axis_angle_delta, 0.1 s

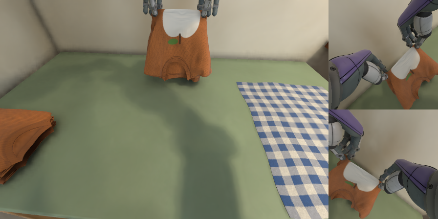R 697 -57 1040, 13 1 -99, 98 14 13, 0, tips 19 45 123, 26 57 127, 5 48 123, -12 47 122. L 691 85 1040, 13 -3 -99, -97 21 -13, 0, tips 19 -44 122, 23 -58 126, 5 -52 124, -13 -50 122. Base. Head 6 46. Camera 208 8 1145, 69 7 -72, 10 -100 0

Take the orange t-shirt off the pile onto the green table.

right position: -0.7 0.1 -2.3; rotation: 0.21 -0.91 -0.36 2.9; thumb: 0.0 2.3 -1.2; index: -0.6 -2.0 -0.9; middle: 0.0 -0.4 -0.2; ring: 0.0 0.0 0.0
left position: -0.3 0.2 -2.3; rotation: -0.26 -0.87 -0.42 2.9; thumb: 0.0 -2.1 -1.0; index: -0.3 1.8 -0.8; middle: 0.0 0.6 -0.3; ring: 0.0 0.0 0.0
base: 0.0 0.0 0.0
head: -0.2 0.0
